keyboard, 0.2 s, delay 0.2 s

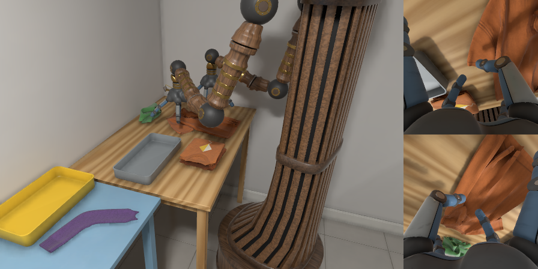R 68 667 1676, 1 100 0, -54 0 -84, 40, tips 0 -30 179, 146 0 157, 0 29 178, -146 0 157. L -116 687 1484, -1 100 0, -1 0 100, 40, tips 0 30 179, 146 0 157, 0 -30 179, -146 0 157. Base. Camera 1580, 1 47 88, 100 -2 0

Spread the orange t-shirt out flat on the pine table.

R> a23 f3 w2 q2 L> d3 f3 w3 q1
